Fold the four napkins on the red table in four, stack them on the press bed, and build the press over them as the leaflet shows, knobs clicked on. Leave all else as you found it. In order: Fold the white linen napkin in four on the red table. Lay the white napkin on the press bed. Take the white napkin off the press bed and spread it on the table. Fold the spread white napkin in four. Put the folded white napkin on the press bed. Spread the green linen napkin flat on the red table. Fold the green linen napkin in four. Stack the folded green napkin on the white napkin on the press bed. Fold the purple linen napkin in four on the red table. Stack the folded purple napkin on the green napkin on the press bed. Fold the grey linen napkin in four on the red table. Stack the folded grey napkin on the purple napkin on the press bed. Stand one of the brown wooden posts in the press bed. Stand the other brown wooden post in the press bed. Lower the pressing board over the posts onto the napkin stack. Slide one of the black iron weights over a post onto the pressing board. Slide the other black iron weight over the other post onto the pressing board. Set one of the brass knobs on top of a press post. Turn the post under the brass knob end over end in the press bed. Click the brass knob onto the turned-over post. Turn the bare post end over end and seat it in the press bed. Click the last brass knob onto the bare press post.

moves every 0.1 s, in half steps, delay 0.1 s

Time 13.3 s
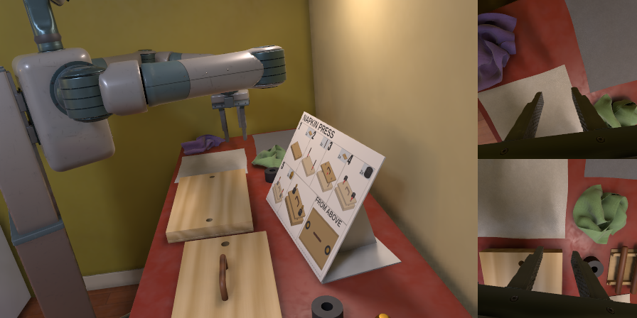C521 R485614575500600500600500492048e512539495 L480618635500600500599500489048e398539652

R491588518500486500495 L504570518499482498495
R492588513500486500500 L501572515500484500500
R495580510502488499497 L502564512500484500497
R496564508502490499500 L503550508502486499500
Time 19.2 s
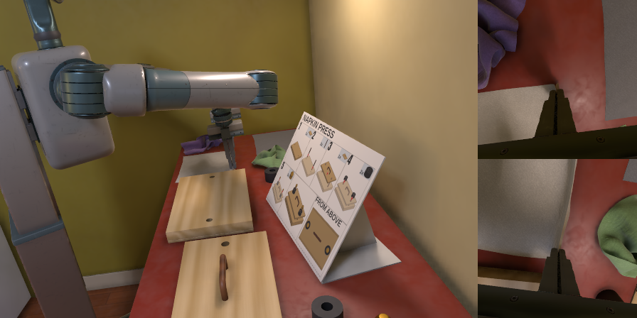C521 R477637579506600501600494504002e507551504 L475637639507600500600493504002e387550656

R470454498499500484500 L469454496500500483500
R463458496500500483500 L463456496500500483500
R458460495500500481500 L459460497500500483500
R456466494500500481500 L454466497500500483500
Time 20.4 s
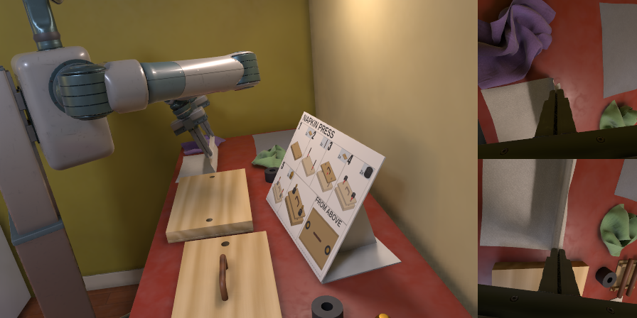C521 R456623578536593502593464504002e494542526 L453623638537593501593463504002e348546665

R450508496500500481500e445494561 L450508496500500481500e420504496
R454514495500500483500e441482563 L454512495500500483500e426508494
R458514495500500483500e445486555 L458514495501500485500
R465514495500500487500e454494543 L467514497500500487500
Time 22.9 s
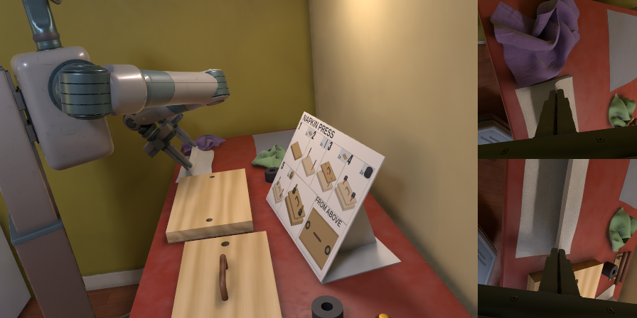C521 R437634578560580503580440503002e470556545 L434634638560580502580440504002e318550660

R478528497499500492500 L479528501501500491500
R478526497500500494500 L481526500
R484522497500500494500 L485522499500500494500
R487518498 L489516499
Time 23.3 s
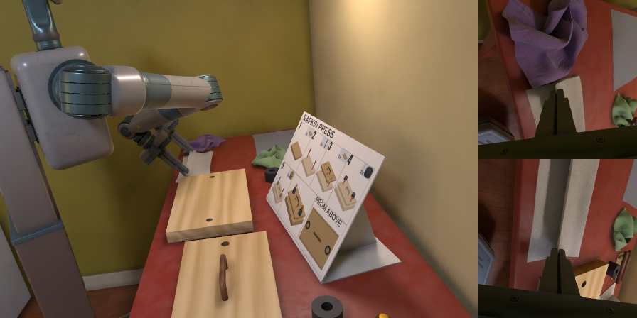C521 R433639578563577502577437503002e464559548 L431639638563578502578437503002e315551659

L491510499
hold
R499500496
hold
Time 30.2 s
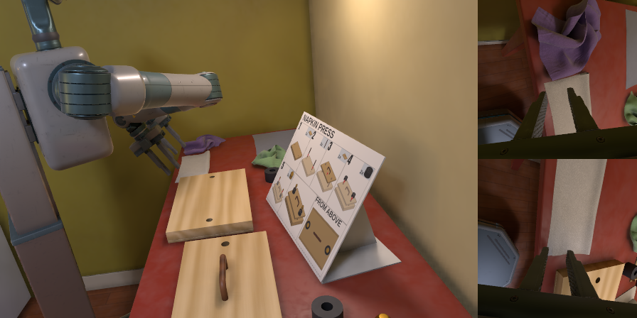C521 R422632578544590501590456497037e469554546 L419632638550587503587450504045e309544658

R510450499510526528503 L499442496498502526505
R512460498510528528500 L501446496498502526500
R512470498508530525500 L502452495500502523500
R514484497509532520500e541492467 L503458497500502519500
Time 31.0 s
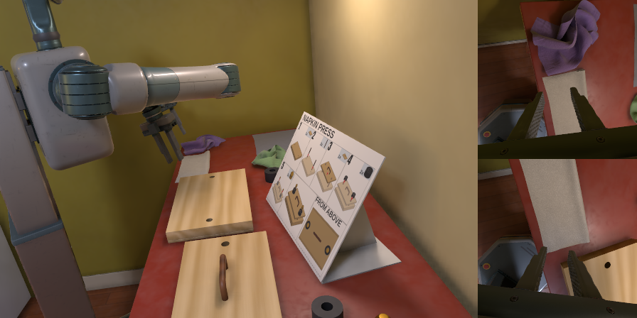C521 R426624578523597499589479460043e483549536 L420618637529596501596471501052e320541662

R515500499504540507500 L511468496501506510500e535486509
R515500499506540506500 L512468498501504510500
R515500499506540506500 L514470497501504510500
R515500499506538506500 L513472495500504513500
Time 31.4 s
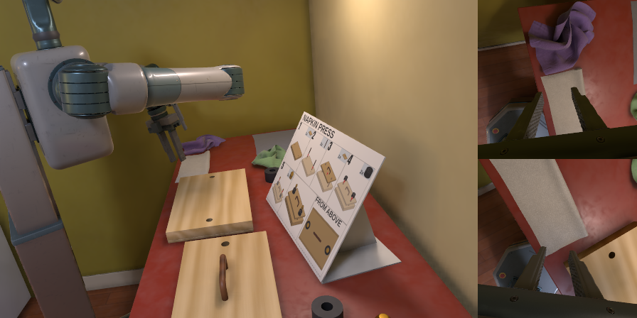C521 R428624578518598497579484440043e486551533 L422613637524597501597476499053e326539663

R513498502504538507503 L514472497500506513503
R513498502504538507500 L514474497499506511500
R513500502504540507500 L516474497501506510500
R513500502504540507500 L518476496501504510500
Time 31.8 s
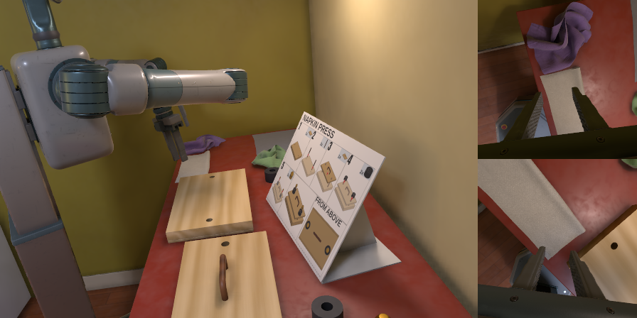C521 R431625579513599496564488424046e489553530 L425609637518598500598482495056e333538664

R514498504506540506500 L518478496501504510500
R514498504506540506500 L520478495501506510500
R514500504506540506503 L520480495501506510503
R512500504505540509500 L520482495501506510500
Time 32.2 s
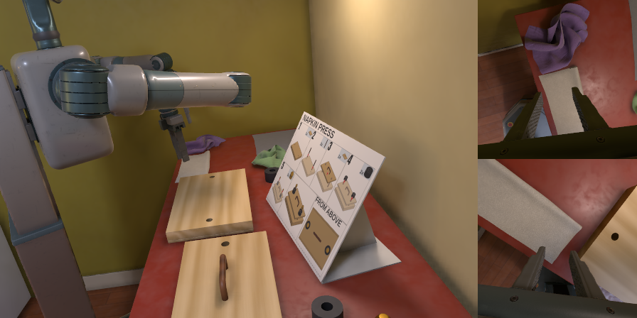C521 R433625580509600496545493411049e491556526 L428605637512599500599488492057e340537665

R512500504505538509500 L522484497502506512500
R514500504504540507500 L522486497501504510500
R515500506506538506500 L524488496499504511500
R513500506506536506500 L522492497501504510500
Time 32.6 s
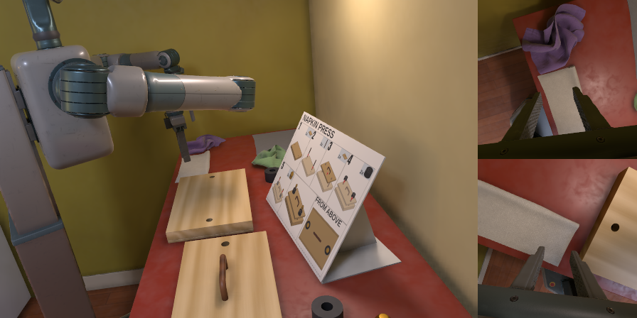C521 R436625581504600498524497403049e493558523 L432603637506600500599495490059e348536665

R510500505504534505500 L522494497501506510500
R510500503504528505500 L518496496
R507498502503522503500 L514496497500502506500
hold
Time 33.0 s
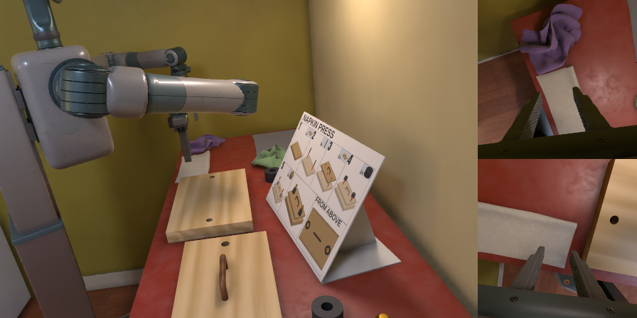C521 R438625582500600500507500400049e495560520 L435603637501600500599499487059e354536665

hold
hold
hold
R499508498
R499520498
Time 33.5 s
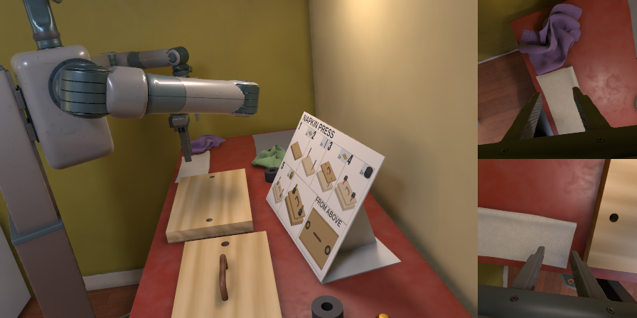C521 R438625582500600500504500400049e495561520 L435603637500600500599500487059e356536665

R499534498e494530496
R497544497 Le503494501
R497550497e492536494
R497550499 Le500496500
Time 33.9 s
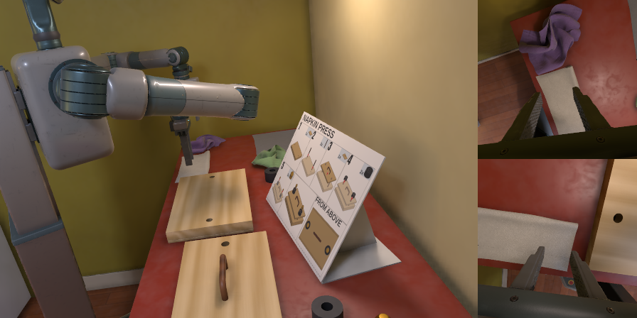C521 R437631582500600500504500400049e494566519 L435603637500600500599500487059e356535665

R497546499
R497546497
R499536496
R499528496
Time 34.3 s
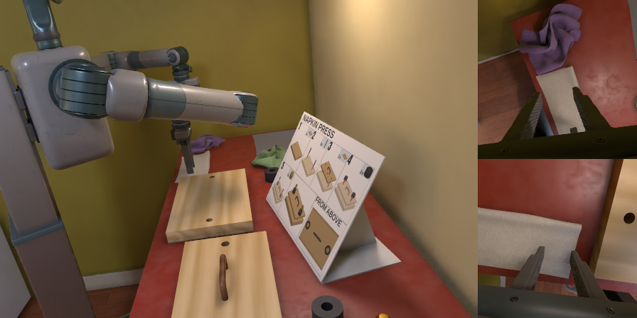C521 R437639582500600500505500400049e492570518 L435603637500600500599500487059e356535665

hold
R499506498
hold
hold
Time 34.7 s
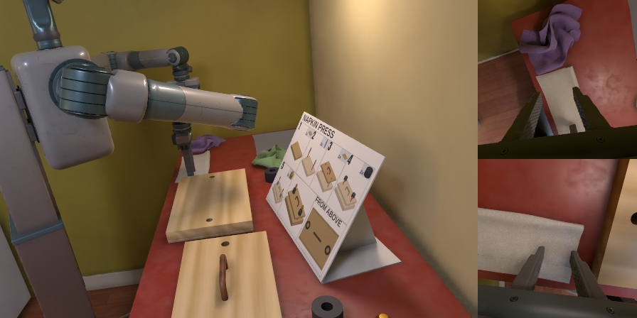C521 R437642582500600500505500400049e492571518 L435603637500600500599500487059e356535665

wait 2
R499502498
R499504498
R499506498
R499506496
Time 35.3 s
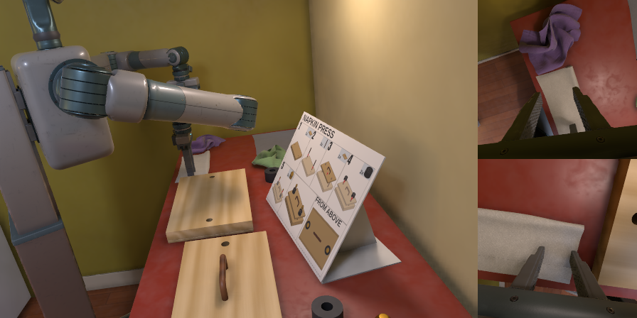C521 R437643582500600500504500400049e492571518 L435603637500600500599500487059e356535665

R499506496
R499506496
R499506498
R500508500500502500496
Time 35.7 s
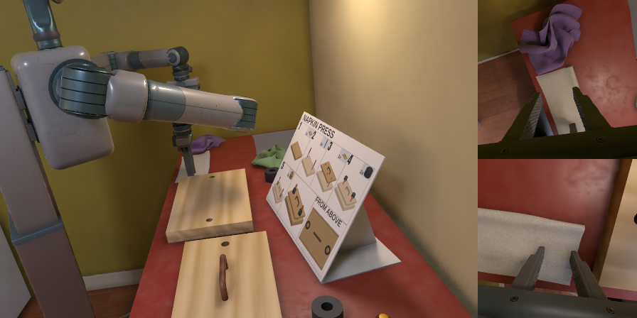C521 R437644582500600500505500400049e492572518 L435603637500600500599500487059e356535665

R501508502
R499508503501500502493
R499506504
R500506506502500499496
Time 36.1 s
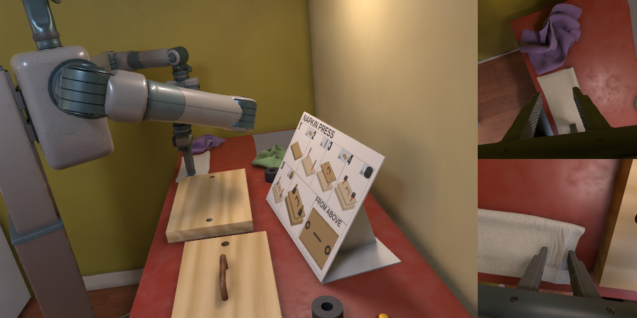C521 R437644582500600500504500400038e492572518 L435603637500600500599500487059e356535665

R500504506
R498504507502500499494
R498504507
R498504507501500502495
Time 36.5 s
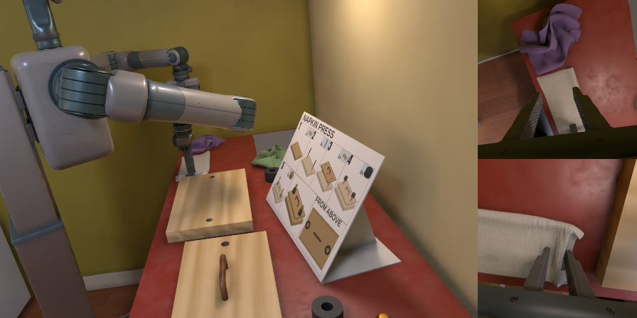C521 R437644584500600500504500400029e491572519 L435603637500600500599500487059e356535665

R498506507
R498504507500500500495
R498504507502500499500
R500504506502500499495
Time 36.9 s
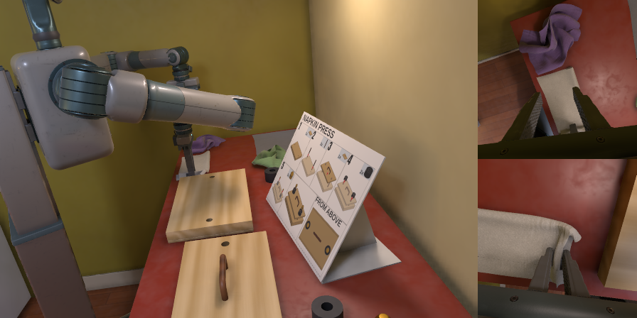C521 R437644585500600499504499400019e490571520 L435603637500600500599500487059e356535665

R499506504
R498506507502500499493
R499506511500500500493
R499504511501500502495
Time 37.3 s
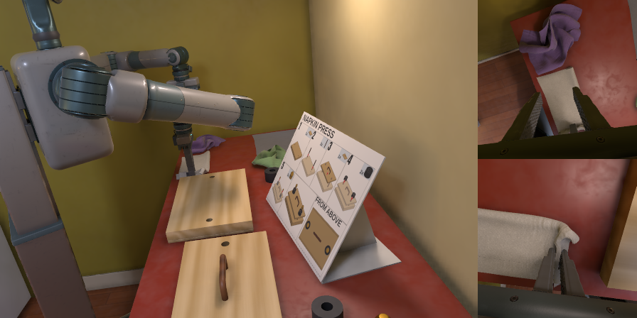C521 R437644586500600500504500400011e490571521 L435603637500600500599500487059e356535665

R498504507501500502495
R499506503503500501495
R498506501502500499500
hold
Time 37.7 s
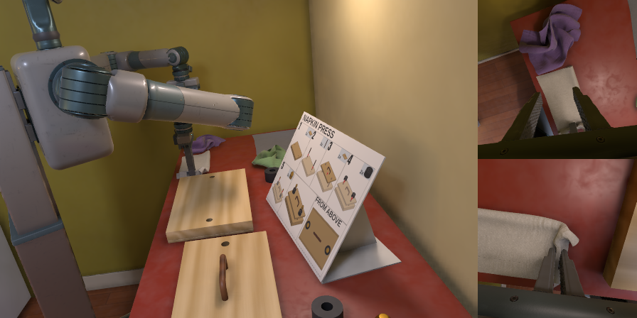C521 R437644588500600500504500400010e489571521 L435603637500600500599500487059e356535665

hold
hold
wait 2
R500492500
R498484501
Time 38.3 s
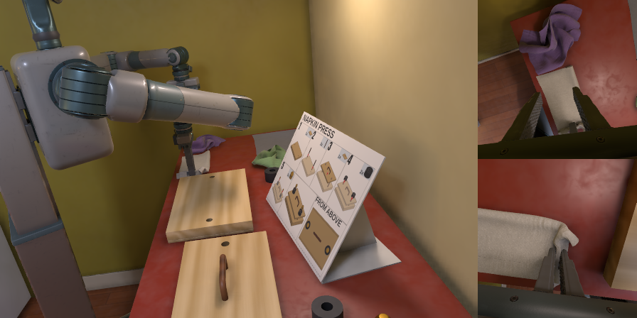C521 R437644588500600500504500400009e489571521 L435603637500600500599500487059e356535665

R499470503
R499458503
R499448503
R498446501
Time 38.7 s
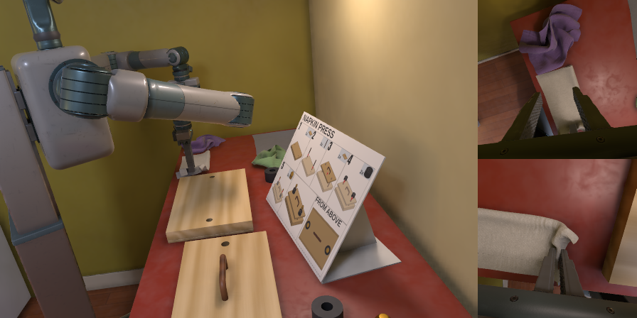C521 R437638589500600500504500400009e490568522 L435603637500600500599500487059e356535665

R498450501
R499454503
R498462501
R499472498
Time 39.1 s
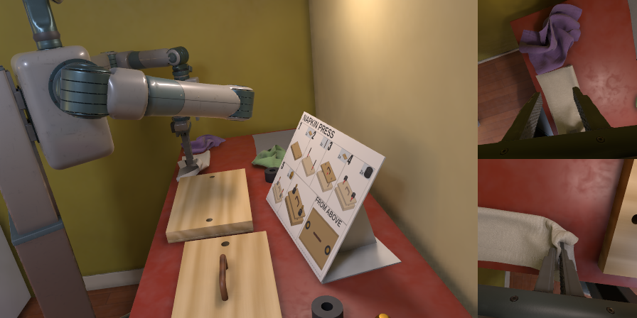C521 R437631589500600500504500400009e491563524 L435603637500600500599500487059e356535665

R499482498
hold
hold
hold
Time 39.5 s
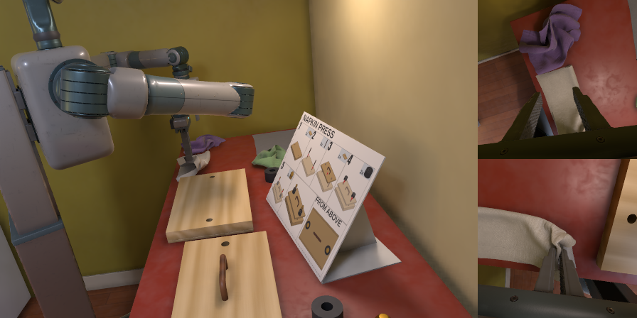C521 R437629589500600500504500400009e491562524 L435603637500600500599500487059e356535665

R499498498
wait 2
R501506496
R501516496
R500528494
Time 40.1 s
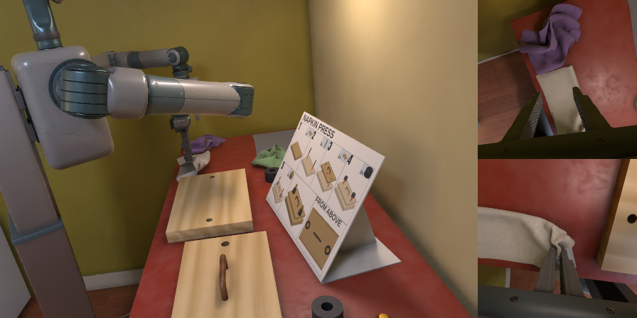C521 R437629589500600500504500400009e491563524 L435603637500600500599500487059e356535665

R500536494
R500540494
R501542491
R499540490
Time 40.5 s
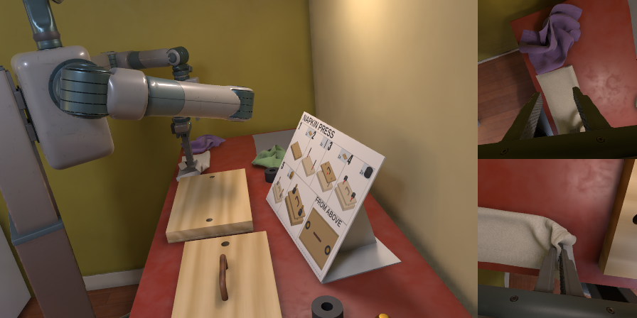C521 R437635589500600500504500400009e490566523 L435603637500600500599500487059e356535665

R499536490
R499530492
R499522492
R500512494
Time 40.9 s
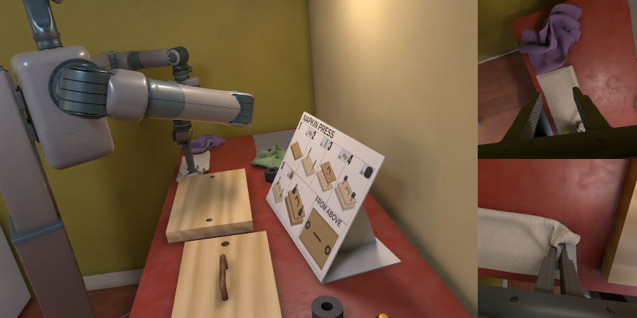C521 R437641587500600500504500400009e490569521 L435603637500600500599500487059e356535665

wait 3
R499500498
hold
R499502498
hold
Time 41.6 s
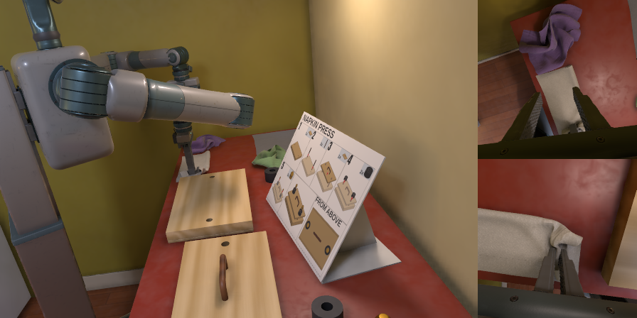C521 R437643587500600500504500400010e490570521 L435603637500600500599500487059e356535665

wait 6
R501500497
hold
R501502497500500500510
R500500494500500500505
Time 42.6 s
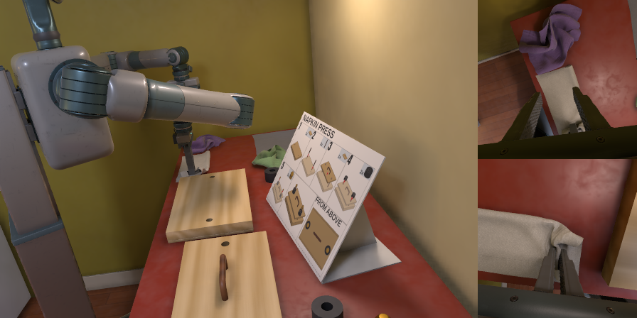C521 R437643587500600500504500400010e490570521 L435603637500600500599500487059e356535665

R499500492500500500503
R499498492
R499498490500500500506
R499498490
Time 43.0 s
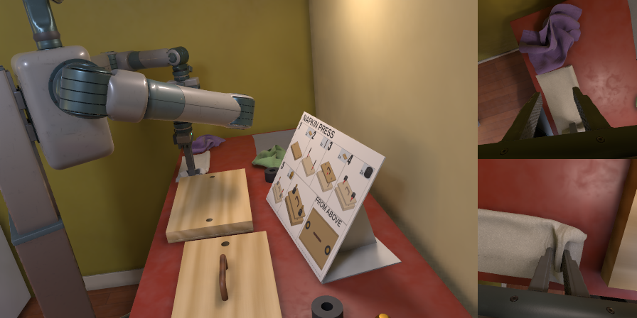C521 R437643586500600500504500400024e490570521 L435603637500600500599500487059e356535665

R499498490500500500505
R501498491
R501500489500500500505
R501502489
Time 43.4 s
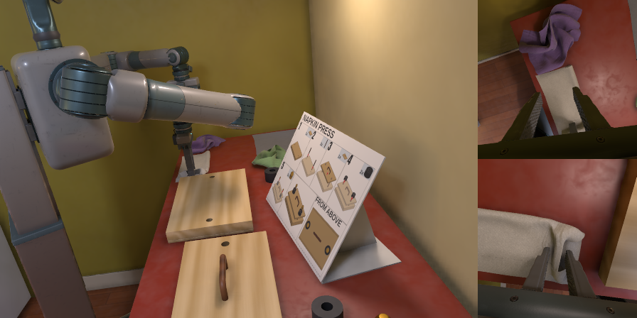C521 R437643585500600500504500400034e491570520 L435603637500600500599500487059e356535665

R499502490500500500505
R499502490
R499502490501500502505
R499504490
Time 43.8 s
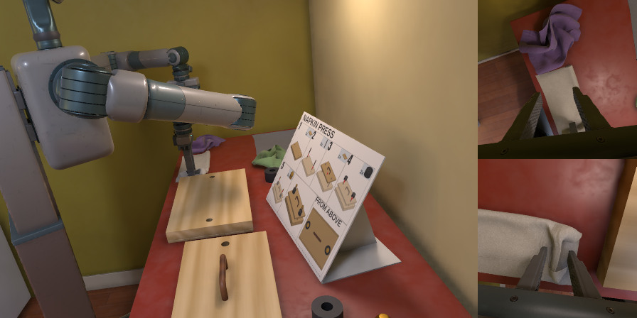C521 R437644584500600500504500400044e491571519 L435603637500600500599500487059e356535665

R499504490500500500505
R501504489
R501504489500500500505
R501502489
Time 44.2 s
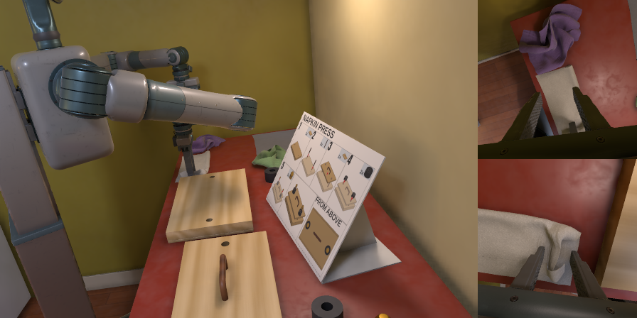C521 R437644583500600500504500400054e492571518 L435603637500600500599500487059e356535665

R501502489
hold
hold
hold
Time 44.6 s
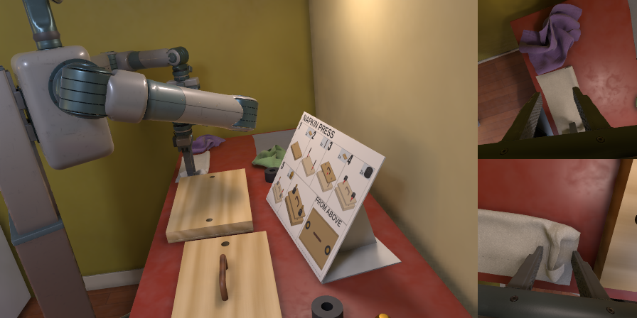C521 R437644582499600501504501400054e492571517 L435603637500600500599500487059e356535665

hold
R501480496499498498500 L509512497500498500496
R501458496499494498500 L520528497500496500490
R503440497499488498500 L529544498500494500500
R506438498499480498500 L532550500502492499500
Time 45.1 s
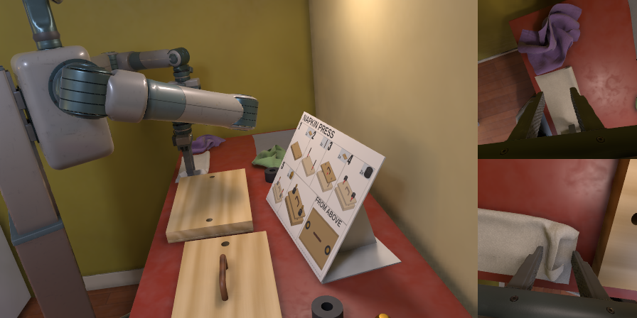C521 R437640582500600500506500400054e493568518 L437605637500600500599500488049e358537665

R506450498498470501500 L527546499501492497500
R508462497500462500496 L522540497501492497497
R509476497500458500500 L516532497
R511482496500456500497 L514528497500496500500
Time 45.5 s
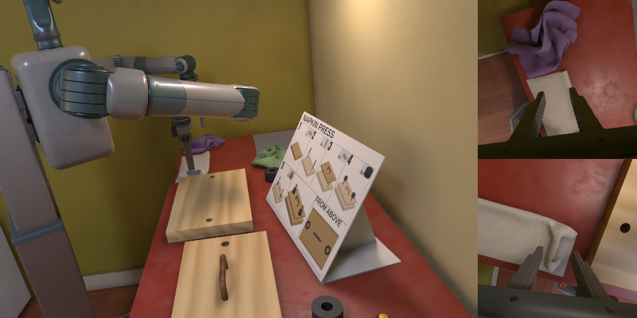C521 R438633582500600500523500403050e495562519 L442613637500600500600500493046e362541664

R513486495500454500500 L510526499500496500500
R515486495500454500500 L510524499500496500496
R515488495500454500500 L508520497500496500500
R515490495500454500496 L508520497502496499500
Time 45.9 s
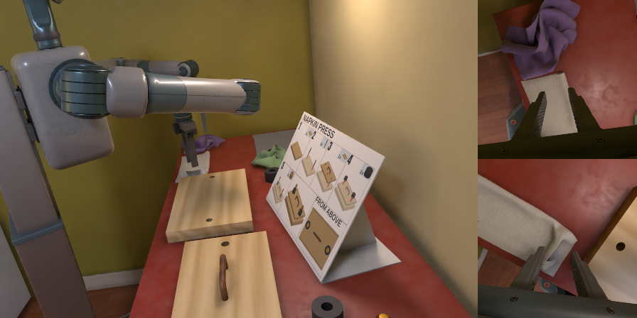C521 R441630581500600500547500412049e497558518 L444618637500600500600500495042e364543664

R515492495500454500500 L508520497502496499500
R515494495500456500500 L508520497502496499497
R515496495500456500500 L508520497500496500500
R513500494500456500495 L506520498500496500500
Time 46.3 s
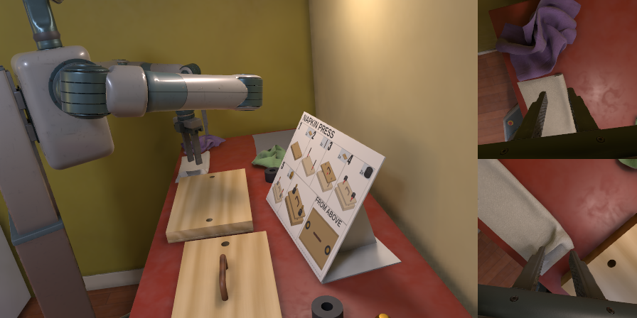C521 R443629581500600500569500427045e499555517 L445622637500600501600500497039e365545663

R513500495500454500500 L506522498500496500500
R513502495500454500500 L506522498500496500496
R513502495500454500500 L506522498e509508497
R513504495500454500495 L508520497500496500500e509508497
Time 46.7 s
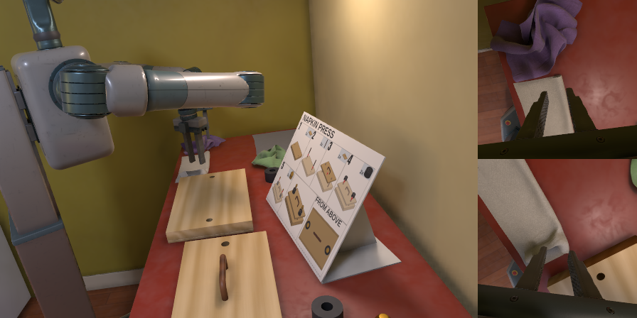C521 R446630581500600500585500448040e500554516 L446626637500600500600500500035e366547663

R513506495500456500500 L508520497e509508497
R513508495500456500500 L507520496500496500497e508512497
R513510495500456500500 L506520498e508512497
R513512495500454500495 L503520497e508510497
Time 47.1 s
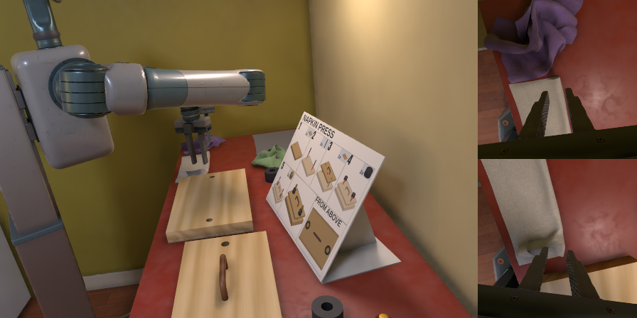C521 R448631580500600500596500471035e501552515 L447629637500600500600500502032e368548662

R511512496502458499500 L503518497502498499500
R511512496502462499500 L503516497
R509510495500468500500 L503512497502498499500
R507508496500476500500 L501508497500498500497
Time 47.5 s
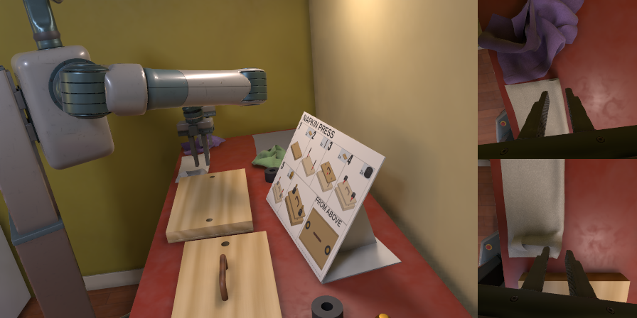C521 R450633580500600500600500495030e501552514 L448633637500600501600500503032e368549662

R503504497500484500500 L501504497500498500497
L499500498
hold
hold
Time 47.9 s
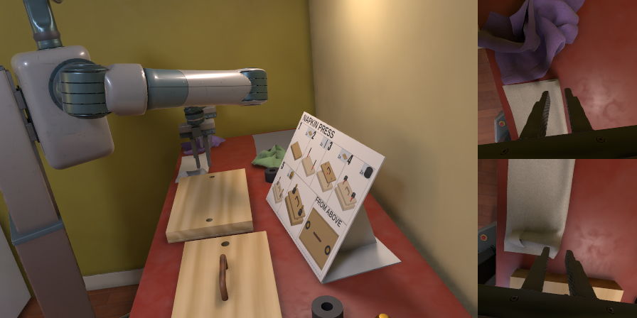C521 R451634580500600500600500504030e502552514 L448634637500600500600500504029e369550662

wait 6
R499496496
hold
hold
hold
R497504497 L499504498
R497510497500500500503 L497510499500500500503
